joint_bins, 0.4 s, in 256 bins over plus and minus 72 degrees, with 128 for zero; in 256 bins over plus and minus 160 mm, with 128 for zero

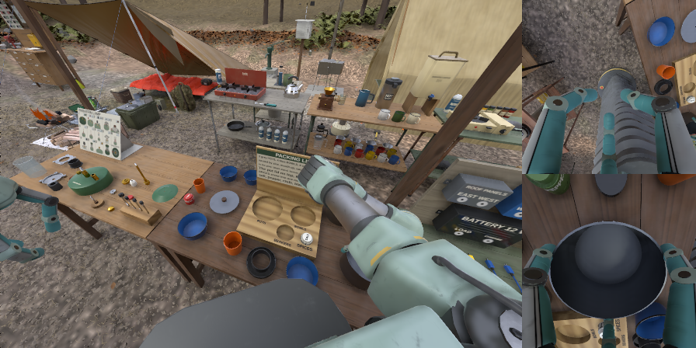R joints 77 3 124 117 95 81 -80, 256 -470 87, 0 1 -100, -30 95 1, 142, tips 0 -85 145, 73 41 145, -73 41 145. L joints 120 67 -93 123 -114 131 -19, 354 330 464, 0 0 -100, 86 -50 0, 40, tips 0 28 147, 24 -14 147, -24 -14 147. Torso joints 495. Base. Head -15 42. Camera 107 -22 757, 71 -19 -67, -26 -97 0

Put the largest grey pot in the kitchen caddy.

140 113 122 134 117 126 147 246 128 128 128 128 128 128 128 128 128 128 128 128 128 128 128 128 72 128 128 128 128 128 128 128 128 128 128 128 128 128 128 128
